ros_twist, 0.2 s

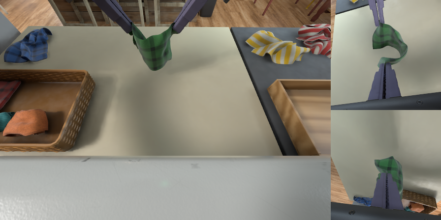R 518 -36 949, 12 53 -84, -99 1 -14, 2. L 518 103 949, 11 -53 -84, -99 0 -14, 2. Base. Head 0 60. Camera 137 0 1145, 50 0 -87, 0 -100 0

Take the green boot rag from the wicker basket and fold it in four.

right_twist: {linear: {x: 0.030, y: -0.032, z: 0.004}, angular: {x: -0.65, y: 0.00, z: -0.09}}
right_gripper: {position: 0.000}
left_twist: {linear: {x: 0.034, y: 0.033, z: 0.003}, angular: {x: 0.66, y: -0.04, z: 0.08}}
left_gripper: {position: 0.000}
cmd_vel: {linear: {x: 0.000, y: 0.000}, angular: {z: 0.00}}
head: {pan: 0.00, tilt: 0.00}
